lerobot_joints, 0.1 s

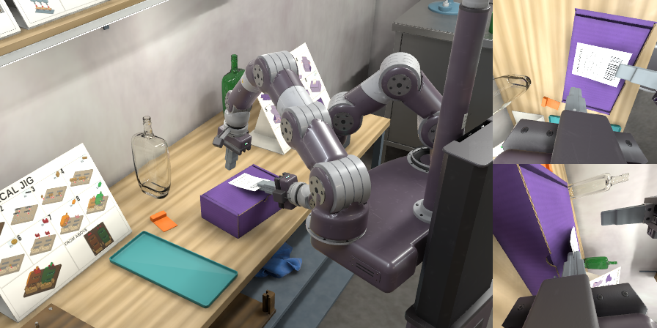R joints -34 44 76 58 30 -76 -90, 501 -19 886, 97 8 -23, 23 1 97, 0. L joints -18 65 -13 83 -7 36 -62, 582 40 950, 16 2 -99, -98 -8 -17, 0. Torso joints 783. Base. Camera -545 1000 1882, 63 -57 -53, -68 -74 -1
{"right_j1.pos": -34.2, "right_j2.pos": 44.2, "right_j3.pos": 76.3, "right_j4.pos": 58.4, "right_j5.pos": 29.5, "right_j6.pos": -75.6, "right_j7.pos": -90.2, "right_grip.pos": 0, "left_j1.pos": -17.7, "left_j2.pos": 65.4, "left_j3.pos": -12.6, "left_j4.pos": 82.6, "left_j5.pos": -7.0, "left_j6.pos": 35.9, "left_j7.pos": -62.0, "left_grip.pos": 0, "t1.pos": 783.1, "forward.pos": 0.0, "left.pos": 0.0, "turn_left.pos": 0.0}

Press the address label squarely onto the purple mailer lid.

{"right_j1.pos": -34.2, "right_j2.pos": 44.1, "right_j3.pos": 76.3, "right_j4.pos": 58.5, "right_j5.pos": 29.4, "right_j6.pos": -75.6, "right_j7.pos": -90.2, "right_grip.pos": 0, "left_j1.pos": -20.8, "left_j2.pos": 75.3, "left_j3.pos": -14.8, "left_j4.pos": 66.3, "left_j5.pos": -6.4, "left_j6.pos": 44.2, "left_j7.pos": -60.1, "left_grip.pos": 0, "t1.pos": 783.1, "forward.pos": -0.2, "left.pos": 0.1, "turn_left.pos": 0.0}
